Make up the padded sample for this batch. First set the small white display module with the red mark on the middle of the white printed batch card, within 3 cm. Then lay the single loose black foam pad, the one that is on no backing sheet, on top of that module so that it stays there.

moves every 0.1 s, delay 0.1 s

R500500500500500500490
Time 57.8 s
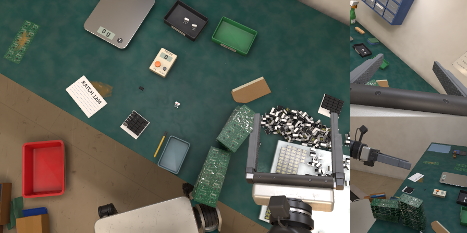C578 R557653283519529594592461493128e490579172

R496503502
R489508505499502502480
R479519510497503504500
R469530515496505505490
R463540518495507507500
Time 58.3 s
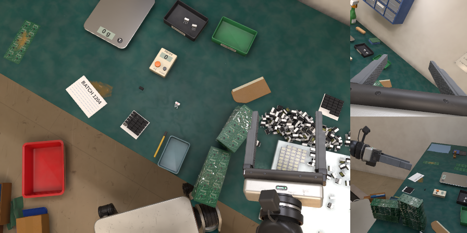C578 R553656286520531593593463492098e490579172

R458547520494509509500
R465541516494508508500
R478526509
hold
R497503500499501501500
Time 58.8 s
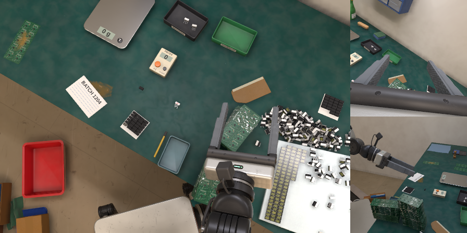C578 R540671292526539588594471485097e491579177

hold
hold
hold
hold
Re497500502
hold
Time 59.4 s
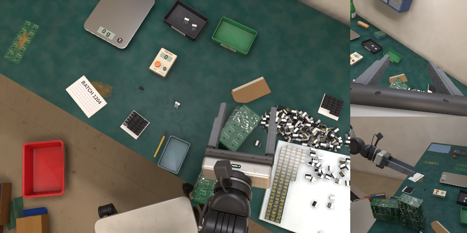C578 R539672292526540588595472485097e491579177

hold
hold
hold
Re496500502
hold
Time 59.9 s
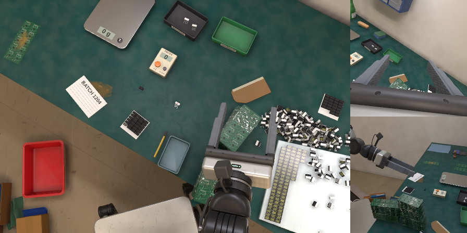C578 R539672292526540588595472485097e490579177

hold
hold
Re494500503
hold
Re492501505
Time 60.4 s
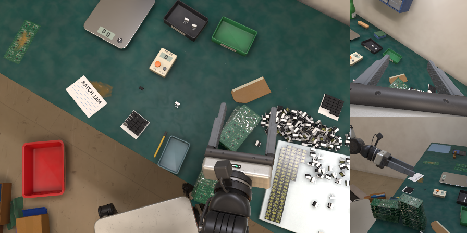C578 R539672292526540588595472485097e489579178

hold
Re489501507
Re485501510
Re479502514
Re474504517
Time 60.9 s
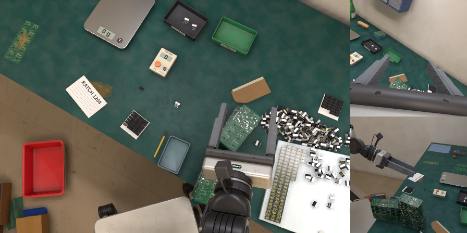C578 R539672292526540588595472485097e485579180

Re469506520
Re465509524
Re462511527
Re460514530
Re459518532
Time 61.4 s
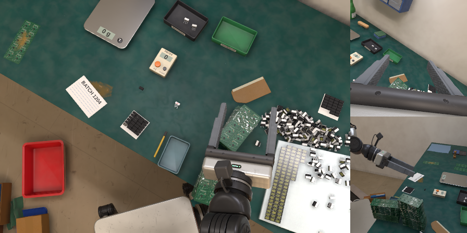C578 R539672292526540588595472485097e473582189

R500500501e458522534
R500501501500500500489e459526535
R490513505498502503500e460527530
R477530512495506506483e461525522
R465544518493510510500e463523515
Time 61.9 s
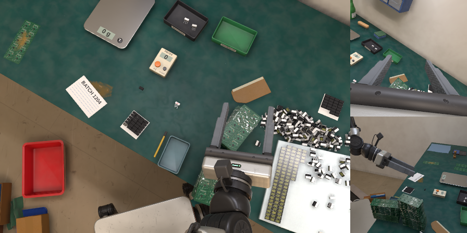C578 R539673292526541587595472484086e456590202

R460552520492512511489e467521511
R460555520491513512500e473520510
R460557519491513513490e479519511
R461558519491513513500e480523516
R462559519491512513489e484523519
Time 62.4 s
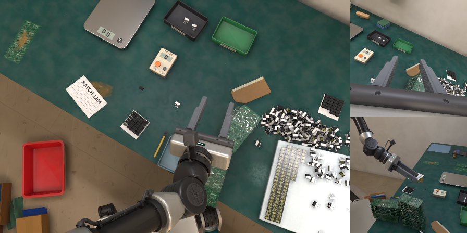C578 R523693300532555577595485471055e442600208

R464560519491512512500e486526523
R466560519491511511500e492525525
R468561518492510510500e496526528
R470562518493509510500e497529530
R475562516495507508500e494535530
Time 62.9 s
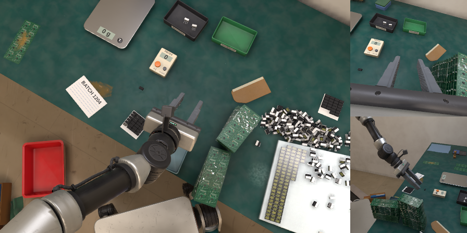C578 R508718308534569564590496457044e436611217

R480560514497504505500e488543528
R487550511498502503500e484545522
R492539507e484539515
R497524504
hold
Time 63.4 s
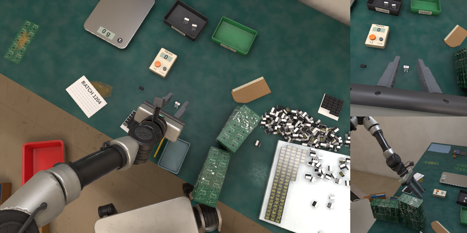C578 R501741314533575558587500451044e431628228

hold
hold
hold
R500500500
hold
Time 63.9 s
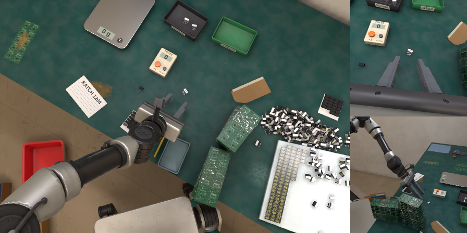C578 R500744314533575558587500451044e430631229

hold
R501499502500502500500
R503499505500504500500
R505499507500507500500
R507498509500509500500
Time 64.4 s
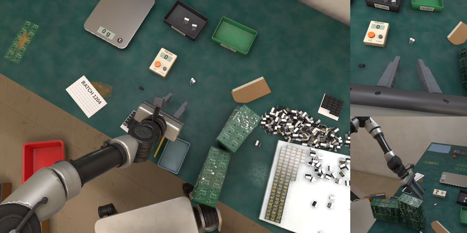C578 R501744315534575557586500449044e431630229

R508498510500512500500
R509497512500514500500
R509498513500517499500
R510497513500518500500e526493513
R510499513500517500500e529495516
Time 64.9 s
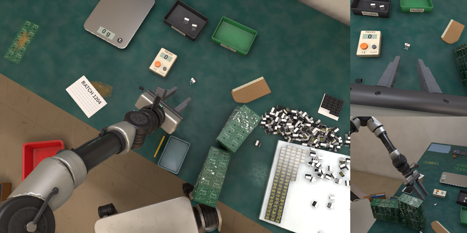C578 R504743319543575551576500435044e437628233

R511502514500515500500e529499517
R509509512500511500500
R506518508
R503520504
R501518502
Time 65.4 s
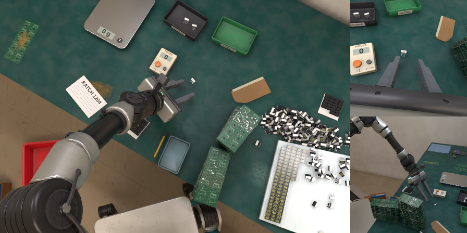C578 R508745324552575541562500421044e447629239

R500512501
R500508500
hold
R500502500
hold
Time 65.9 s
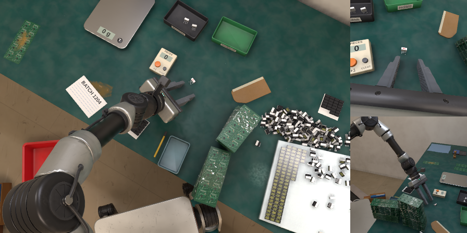C578 R508751325552575541561500421044e446633241

hold
R500496503
R500492507
R505489514501501500500
R510491520
R514497522
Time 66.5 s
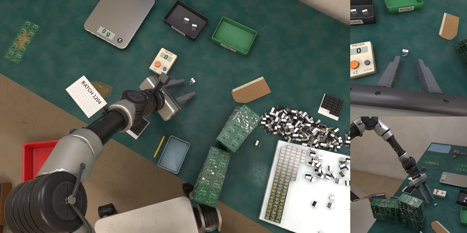C578 R508749327553575541561500421044e448632242

R516502520500501500500
R513507515
R510508510500500500488
R506508506
R503505503
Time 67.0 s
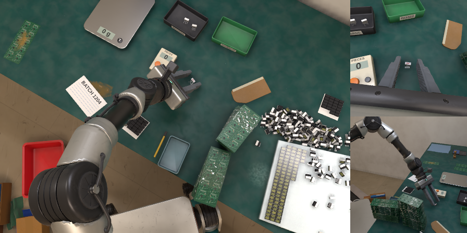C578 R514750334553575540560500420032e455635246

R502504501
hold
hold
hold
R500500500500500500481
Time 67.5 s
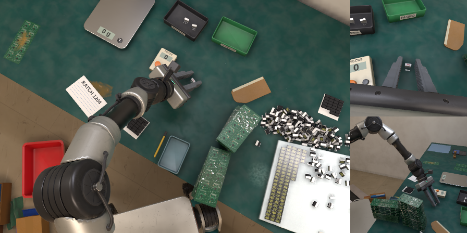C578 R515751335553574541561500420032e456636247

hold
hold
hold
R500498500
R499491500
R495482499
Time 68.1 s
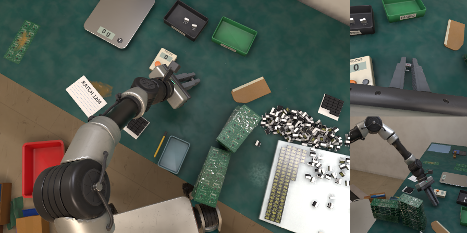C578 R515751335553574541561500420015e456636247

R486471498
R474463496500498500500
R461462495500494500500
R449465493500489500500
R442472492500484500500
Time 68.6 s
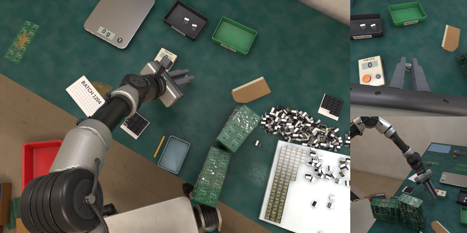C578 R507740334552574542563501422015e454627242

R437478491500481500500
R436484491499479500500
R435488491499478499500
R436493491500478500500
R436496491500477500500
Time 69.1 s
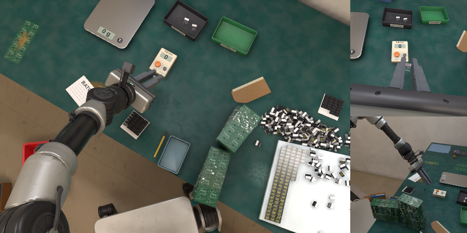C578 R482730330539574554581500441015e445616229

R436499491500477500500
R435501491500477500500
R434506490500478500500
R434510490500478500500
R434515490500479500500e467518480
